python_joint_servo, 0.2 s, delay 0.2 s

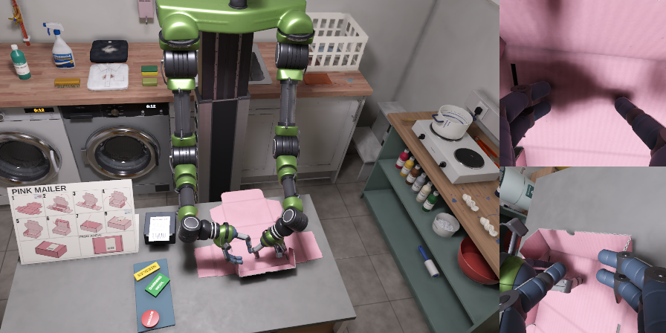R joints 7 16 76 79 -89 64, 636 -92 110, 41 59 -70, 25 -81 -54, 33, tips 0 -26 145, 12 25 146, -12 22 146. L joints -13 28 62 39 -84 99, 602 27 20, -4 1 -100, -5 -100 -1, 70, tips 0 44 145, 12 -43 146, -12 -42 147. Torso joints 709. Base. Camera 1363 -410 1354, -66 27 -70, 28 95 9
right.servo_j([0.123, 0.287, 1.321, 1.380, -1.546, 1.109])
right.gripper.move(0.033)
right.move_thumb(0.000, -0.026, 0.145)
right.move_index(0.012, 0.025, 0.146)
right.move_middle(-0.012, 0.022, 0.146)
left.servo_j([-0.232, 0.481, 1.074, 0.686, -1.474, 1.731])
left.gripper.move(0.070)
left.move_thumb(0.000, 0.044, 0.145)
left.move_index(0.012, -0.043, 0.146)
left.move_middle(-0.012, -0.042, 0.147)
torso.move(0.709)
base.move(0.000, 0.000, 0.000)

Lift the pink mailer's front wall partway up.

right.servo_j([0.129, 0.145, 1.434, 1.397, -1.530, 0.982])
right.gripper.move(0.036)
right.move_thumb(0.000, -0.027, 0.145)
right.move_index(0.012, 0.026, 0.146)
right.move_middle(-0.012, 0.028, 0.147)
left.servo_j([-0.231, 0.490, 1.032, 0.685, -1.456, 1.721])
left.gripper.move(0.073)
left.move_thumb(0.000, 0.047, 0.146)
left.move_index(0.012, -0.044, 0.147)
left.move_middle(-0.012, -0.042, 0.146)
torso.move(0.708)
